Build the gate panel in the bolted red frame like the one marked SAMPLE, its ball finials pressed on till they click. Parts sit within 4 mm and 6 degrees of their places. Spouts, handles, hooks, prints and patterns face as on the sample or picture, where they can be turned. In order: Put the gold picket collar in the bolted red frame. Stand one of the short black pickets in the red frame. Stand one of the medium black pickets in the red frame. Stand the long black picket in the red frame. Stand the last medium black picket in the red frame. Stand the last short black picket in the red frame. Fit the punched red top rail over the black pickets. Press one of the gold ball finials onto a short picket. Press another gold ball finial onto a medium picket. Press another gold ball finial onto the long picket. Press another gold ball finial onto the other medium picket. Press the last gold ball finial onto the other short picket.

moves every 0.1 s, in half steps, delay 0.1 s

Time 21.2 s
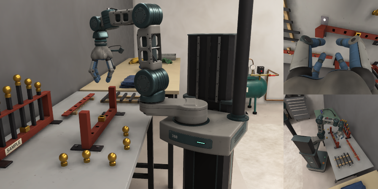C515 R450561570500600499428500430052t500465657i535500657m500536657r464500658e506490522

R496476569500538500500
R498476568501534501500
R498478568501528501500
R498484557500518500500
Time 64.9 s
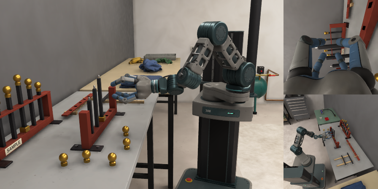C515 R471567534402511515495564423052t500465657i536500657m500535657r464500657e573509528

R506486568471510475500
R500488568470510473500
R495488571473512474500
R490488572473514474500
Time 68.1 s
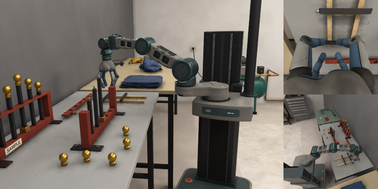C515 R444591658501600500420501440051t500465657i536500657m500535657r464500657e505527619

R499520501
hold
R500500500
hold
hold
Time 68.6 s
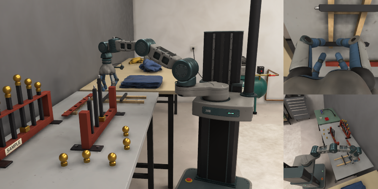C515 R443595659500600500420500440051t500465657i536500657m500535657r464500657e504529620

R500514500t500504500i495500500m500495500r505500500
R500528500499502501500
R499538499t500504500i495500500m500495500
R500536500t500504500i495500500m500495500r505500500
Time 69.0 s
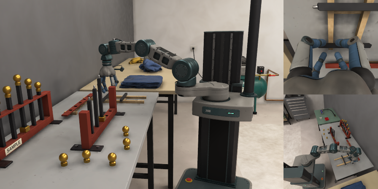C515 R443599659500600500419500441044t500468657i532500657m500531657r468500657e504530620

R499528499t500504500i495500500m500495500
R500518500t500504500i495500500m500495500r505500500
Rt500504500i495500500m500495500r505500500
Rt500504500i495500500m500495500r505500500
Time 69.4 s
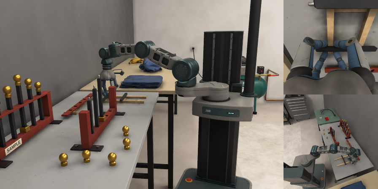C515 R443605659500600500419500441034t500473657i526500657m500526657r473500657e504532620

R500500500t500504500i495500500m500495500r505500500
Rt500504500i495500500m500495500r505500500
Rt500504500i501500500m500495500r505500500
Rt500500501i499500500m500499500r501500500
Rt500510495i482500491m500483491r516500492
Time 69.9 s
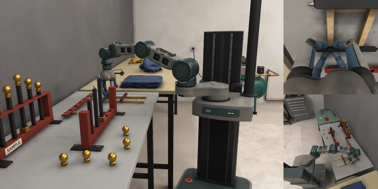C515 R443605659500600500419500441024t500478658i523500658m500521658r479500658e504532620

Rt500520488i466500480m500468480r530500481
Rt500527482i459500469m500459469r539500470
Rt500525484i460500470m500461470r538500471
R501494499i461500471r537500472
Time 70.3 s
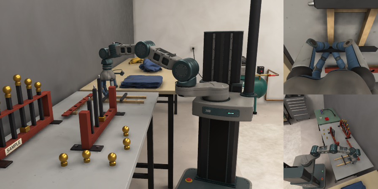C515 R443605659500600500420499441018t500481655i519500656m500518657r482500656e504532620

R501476499t500523486
R503450497
R506424489501498501500
R509408478501496504500
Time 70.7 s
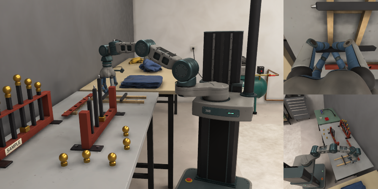C515 R444598659500600500420500441017t500481655i519500656m500518657r482500656e504530620

R519408455504490510500
R528416439507482516500
R531434430511474520500
R531450436513472523500
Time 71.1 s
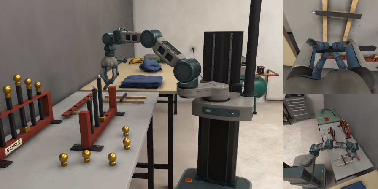C515 R447581649490599504426495433017t500481655i519500656m500518657r482500656e513517610

R528464442513474523500
R526468443513474523500
R526472443515474522500
R525472441516474520500
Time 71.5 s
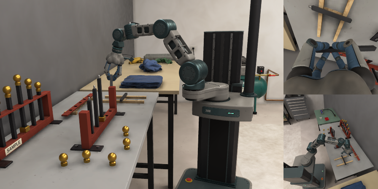C515 R452573637472595511442492419017t500481655i519500656m500518657r482500656e529504592

R525474441518474522500
R525476441518474522500
R526476440518474522500
R523476440518476522500
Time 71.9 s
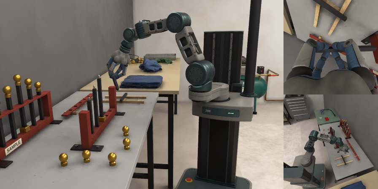C515 R457568624454587516460496408017t500481655i519500656m500518657r482500656e544497578

R523478440519478520500
R520480440519478520500
R520480440521478519500
R519482441522478521500
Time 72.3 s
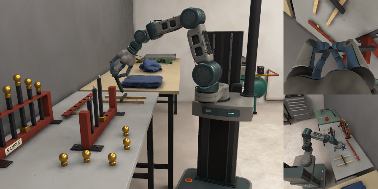C515 R461564612438576519476504403017t500481655i519500656m500518657r482500656e559493566

R519482441523478522500
R518484440523480522500
R516484441523480522500
R515484442525480521500
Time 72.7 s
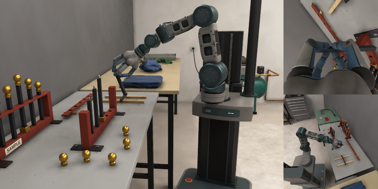C515 R464560599424561520489519402017t500481655i519500656m500518657r482500656e572491558

R515486442525482521500i461501471m501461470r537501473
R513488441526484522500
R511488441526486522500
R511488441526486522500
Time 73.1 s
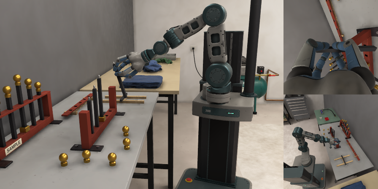C515 R467557588414547520497534406017t500481655i519500656m500518657r482500656e581490554

R508490441527486524500
R508492441527486524500
R506492439527488524500
R504494436526490525500e485514492
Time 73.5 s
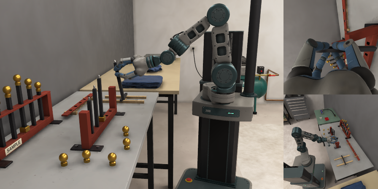C515 R469554574405525518498554416017t500481655i519500656m500518657r482500656e584491552

R500498424526492525500e470522479
R496500411526494522500t500522487i461501471m501461469r537501473e455532455
R482506405519496518500e447542440
R469516411511498512500e446552436
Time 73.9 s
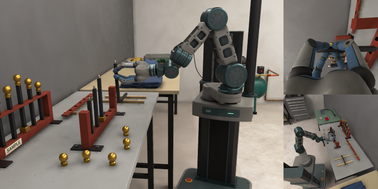C515 R469554560402508516494567426017t500481655i519500656m500518657r482500656e578495547

R455528438i461501471m501461469r536501473e441550448
R450538464i461501471m501461469r536501473e443546465
R454536488i461501471m501461470r536501474
R469524496i461501471m501461469r536501473
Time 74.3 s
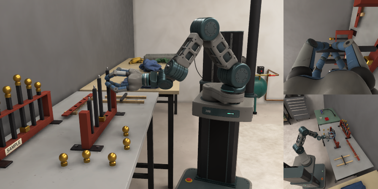C515 R459561546401502515491570429017t500481655i519500656m500518656r482500656e566505537

R484510504i461501470m501461469r537501473
Ri461501471m501461469r536501473
Ri461501471m501461469r536501473
Ri461501471m501461469r536501473
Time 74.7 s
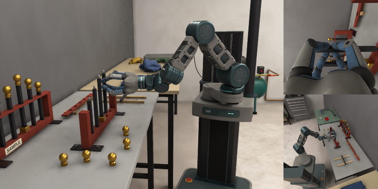C515 R456563546401502515491570429017t500481655i519500656m500518656r482500656e562508536

Ri461501471m501461469r536501473
Ri461501471m501461469r536501473
Ri461501471m501461469r536501473
Ri461501471m501461469r536501473
R500500500501498501500i461501470m501461469r536501473
R500504500i461501470m501461469r536501473
R500508500500498500500i461501470m502461469r536502473
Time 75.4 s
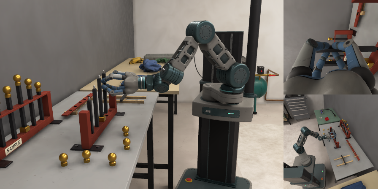C515 R456563546401502514491571430017t500481655i519500656m500518656r482500656e562508536

R500510500i461502471m502461469r536502473
R500512500i461502471m502461469r536502473
R500514500i461502470m502461469r536502473
R500514500i461502470m502461469r536502473
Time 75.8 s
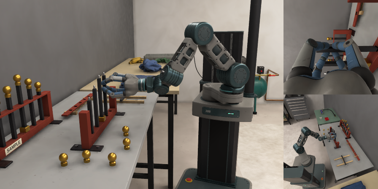C515 R456566546401502513492570430017t500481655i519500656m500518656r482500656e560509536

Ri461502470m502461469r536502473
R500502500i461502471m502461469r536502474
Ri461502471m502461469r536502474
Ri461502471m502461469r536502474
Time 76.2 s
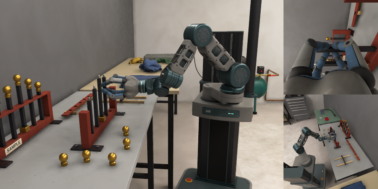C515 R456568546401502513492570430017t500481655i519500656m500518656r482500656e559511535

Ri461502471m502461469r536502474
R500508500i461502471m502461469r536502474
R500518500i461502471m502461469r536502474
R500522500i461502471m502461469r536502474
R501520501i461502471m502461469r536502474
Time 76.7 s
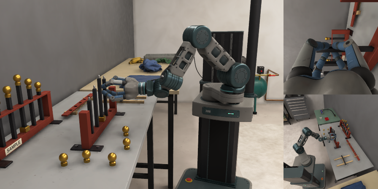C515 R456569546401502513492570429017t500481655i519500656m500518656r482500656e558512535

R500516500i461502471m502461469r536502474
R500510500i461502471m502461469r536502474
R500504500t500521488i461502471m502461469r536502474
Ri461502471m502461469r536502474
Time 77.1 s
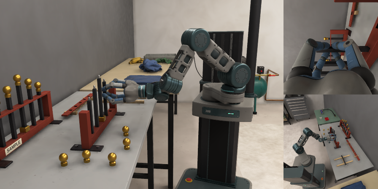C515 R456573546401502513492570430017t500481655i519500656m500518656r482500656e556516534

Ri461502471m502461469r536502474
Ri461502470m502461468r536502473
Rt500516491i469502479m502468478r529502481
R500504500t500506497i489501494m501488494r510501495
R500506500t500499500i501500500m500501500r499500500
Rt500497500i503500500m500503500r497500500
Rt500496500i504500500m500505500r496500500
Rt500486501i515500500m500516500r485500500
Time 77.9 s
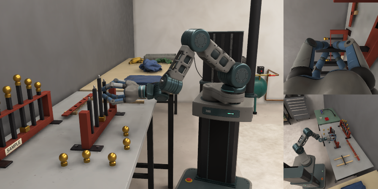C515 R456573546401502513492570430024t500478656i522500657m500521657r478500657e556516534

Rt500484501i517500500m500518500r484500500
R503498500t500491501i511500500m500511500r490500501
R516496499i503500500m500503500
R533496497
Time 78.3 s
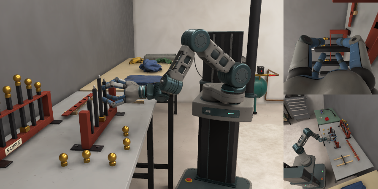C515 R456574546401502513492570429054t500463657i537500657m500537657r464500657e556516534

R555494498499500499500
R571496500496502496500
R569496515489504491500
R556496530484506485500
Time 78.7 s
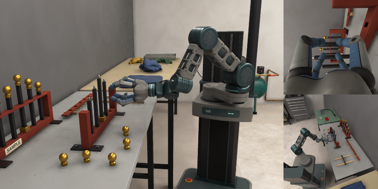C515 R466573545401504513493570429053t500464657i536500657m500536657r464500657e564514533

R535496547478508479500
R524498552474510475500
R512500551473512474500e546440553
R507500551471512475500
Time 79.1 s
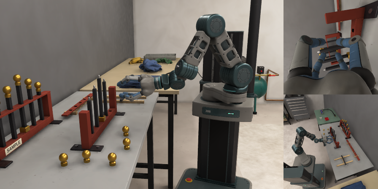C515 R476573555404521518497557418052t500464657i536500657m500536657r464500657e573501540

R504496554473512476500
R499498558474514475500
R497500558474514475500
R495500559473514476500
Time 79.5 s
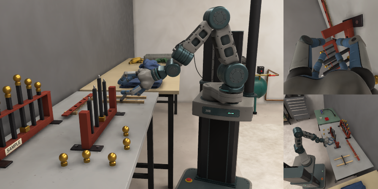C515 R476573566410539521497542409052t500464657i536500657m500536657r464500657e582494549

R494500561473516476500
R494500561474518478500
R495500559475520477500
R496502561475520477500
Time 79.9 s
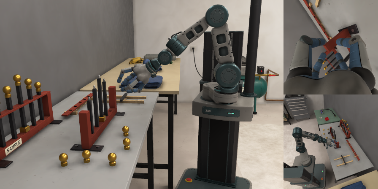C515 R476574580422559521490523403052t500464657i536500657m500536657r464500657e583492552

R495504562477520478500
R495504562477522478500
R496504561477522478500
R496504561477522478500
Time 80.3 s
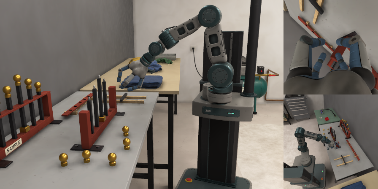C515 R475575593437574521478508403052t500464657i536500657m500536657r464500657e577492555

R495504562480524478500
R494506561480524478500
R495506559480524478500
R495504562480524478500
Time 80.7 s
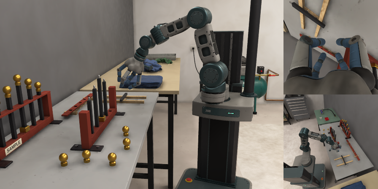C515 R475576605453586518462498408052t500464657i536500657m500536657r464500657e566493561

R495504562482526478500
R494504561482526478500
R494504561482526478500
R494504563482526478500
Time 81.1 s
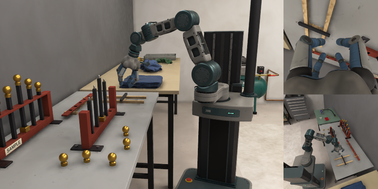C515 R474577618470595513444494417052t500464657i536500657m500536657r464500657e553495570

R493504566484526477500
R492506570487526477500
R490510580487528477500
R490516589487526480500
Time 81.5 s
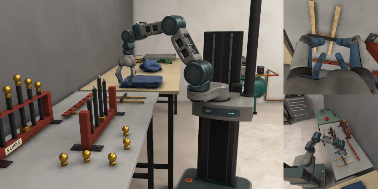C515 R473578632489599506428496430052t500464657i536500657m500536657r464500657e539500584

R490530594491518484500
R490544589495512491500
R493558566
R494562544500502500500e480536535
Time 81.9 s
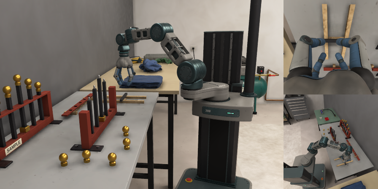C515 R471585651500600500420500440052t500464657i536500657m500536657r464500657e526509602

R498554521
R498540507
R501520501
R500506500
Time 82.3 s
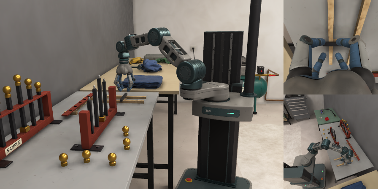C515 R471595655500600500420500440052t500464657i536500657m500536657r464500657e522514607

hold
hold
hold
R501514499t500504500i496500500m500496500r505500500
R500528497
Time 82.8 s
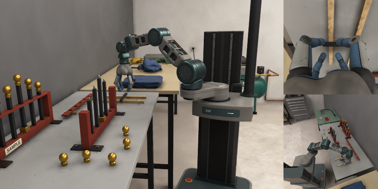C515 R471596655499600500420500440052t500464657i536500657m500536657r465500657e522515607

R499534499t500504500i496500500m500496500r505500500
R499534499t500504500i496500500m500496500r505500500
R500526500t500504500i496500500m500496500r505500500
R500516500499500499500t500504500i496500500m500496500r505500500
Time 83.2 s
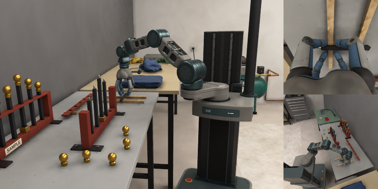C515 R470603655500600500420500440041t500470657i531500657m500530657r471500658e522517607

R500508500t500504500i496500500m500496500r505500500
Rt500504500i496500500m500496500r505500500
Rt500504500i496500500m500496500r505500500
Rt500504500i496500500m500496500r505500500
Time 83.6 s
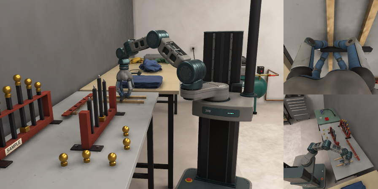C515 R471605655500600500420500440031t500475657i526500657m500526657r477500658e521518608

Rt500504500i496500500m500496500r505500499
Rt500499500i496500500m500496500r500500499
Rt500499500i496500500m500496500
Rt500501500i499500500m500499500r503500499
Rt500513495i484500492m500484492r519500492
Rt500523488i470500481m500470481r533500480
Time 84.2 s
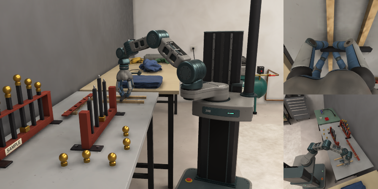C515 R471605655500600500420500440025t500477658i522500658m500521658r478500657e521518608

R500496500t500528483i461500471m500461471r541500470
R501476499
R500452497t500525485i463500473
R500426489501498501500
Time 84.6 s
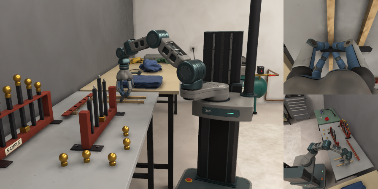C515 R471603655500600500420500440018t500481656i519500656m500518656r482500656e521517608

R502412476503496503500
R503412453505488512500
R504426436508480517500
R505444432511474520500
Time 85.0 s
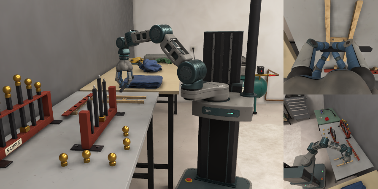C515 R471587650496600502422499437018t500481656i519500656m500518656r482500656e526509601

R506460437512472522500
R505472441513474523500
R505478444515474522500
R503480442515474522500
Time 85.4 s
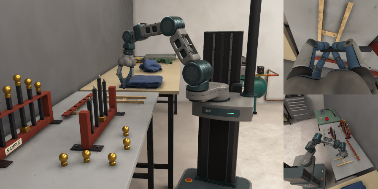C515 R471578638482598509435494425018t500481656i519500656m500518656r482500656e540501586

R503482442516474523500
R503482442518474522500
R502484441519474520500
R502484441519474520500
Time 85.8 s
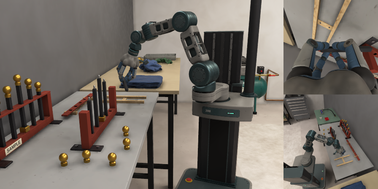C515 R471574624461591516453495412018t500481656i519500656m500518656r482500656e553496573

R502484441519476520500
R502484441519476520500
R502486441520476522500i464501474m501464473r539501470
R502488443520478522500
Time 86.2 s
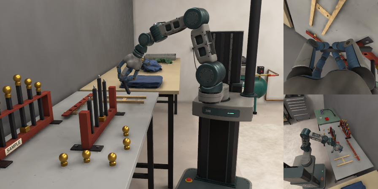C515 R471571612445581520470503405018t500481656i519500656m500518656r482500656e564493564

R501488445522478521500
R499488446522480521500
R501488445522480521500
R501486445523480522500
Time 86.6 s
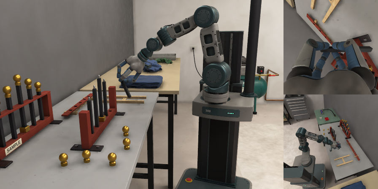C515 R471568602431569522483514402018t500481656i519500656m500518656r482500656e574492558

R500488448523480522500
R499488452526482522500
R500488453526484522500
R499488452526484522500i464501474m501464474r539501470
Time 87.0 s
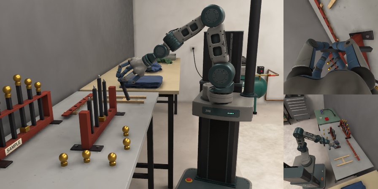C515 R470565589417551522494532405018t500481656i519500656m500518656r482500656e580491555

R500488453525484523500i464501474m501464474r539501470
R501490458525486523500i464501474m501464474r539501470
R501490460527488524500i464501474m501464474r539501470e492512500
R501490460527488524500i464501474m501464473r539501469e487516501
